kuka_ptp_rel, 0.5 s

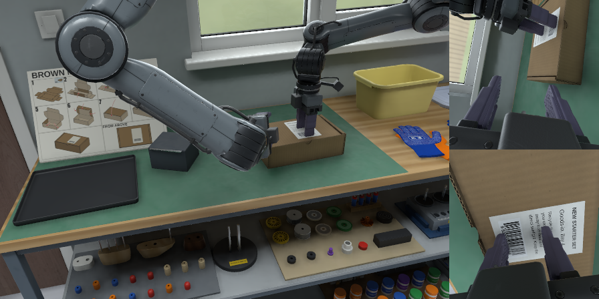R joints 34 15 -80 85 -71 -53 49, 302 -19 884, 3 0 -100, 99 10 3, 46. L joints -27 46 -76 103 59 18 -60, 157 142 971, 86 -43 -27, -31 -2 -95, 60. Torso joints 647. Base. Camera -637 348 1376, 87 -10 -49, -15 -99 -6

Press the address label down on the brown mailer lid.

R: PTP_REL {A1 6.73, A2 11.10, A3 -2.20, A4 18.20, A5 -2.94, A6 9.50, A7 9.51}
R: GRIP(86.5)
L: PTP_REL {A1 0.03, A2 -0.16, A3 -0.02, A4 -0.11, A5 -0.03, A6 0.01, A7 -0.02}
